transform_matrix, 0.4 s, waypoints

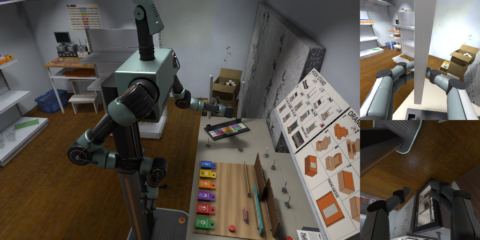R 53 -292 962, -33 -14 -93, 56 -82 -7, 40, tips 0 -29 145, 12 28 147, -12 28 147. L 307 589 1028, -55 81 -22, 83 56 1, 15, tips 0 16 144, 12 -15 146, -12 -16 146. Base. Camera 351 -936 1878, -15 82 -55, 99 16 -3
right matrix: 0.755 0.564 -0.334 0.053 0.550 -0.822 -0.145 -0.292 -0.356 -0.074 -0.932 0.962; gripper: 0.040; thumb: 0.000 -0.029 0.145; index: 0.012 0.028 0.147; middle: -0.012 0.028 0.147
left matrix: -0.126 0.825 -0.550 0.307 0.174 0.565 0.807 0.589 0.977 0.006 -0.215 1.028; gripper: 0.015; thumb: 0.000 0.016 0.144; index: 0.012 -0.015 0.146; middle: -0.012 -0.016 0.146
base: 0.000 0.000 0.000

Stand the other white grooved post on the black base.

right matrix: 0.755 0.564 -0.334 0.053 0.549 -0.823 -0.146 -0.292 -0.357 -0.073 -0.931 0.962; thumb: 0.000 -0.028 0.146; middle: -0.012 0.029 0.147
left matrix: -0.127 0.818 -0.561 0.310 0.173 0.576 0.799 0.550 0.977 0.005 -0.215 0.998; gripper: 0.000; thumb: 0.000 -0.009 0.131; index: 0.012 0.006 0.135; middle: -0.012 0.005 0.136
